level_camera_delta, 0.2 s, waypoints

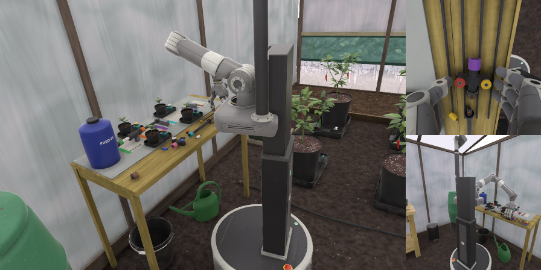R 32 759 1750, 0 100 0, 79 0 -61, 93, tips 0 -59 176, 30 57 178, 0 57 178, -30 57 178. Base. Camera 794, -5 47 88, 99 11 0

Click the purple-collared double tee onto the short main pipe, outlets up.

R500513499500500500501t500500500i500500500m500500500r500500500 B500500500
